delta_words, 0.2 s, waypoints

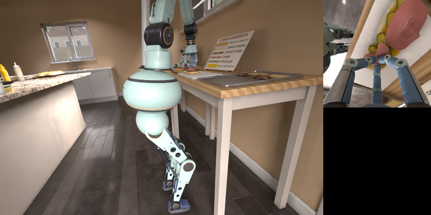R 217 79 1125, 0 100 0, 98 0 20, 4, tips 0 -10 144, 8 5 143, -9 5 143. Base. Camera 1028, -3 32 95, 100 9 0

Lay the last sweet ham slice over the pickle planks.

R right 0 tipaway 0 open 30t500481502i517510503m484510503 B500500500
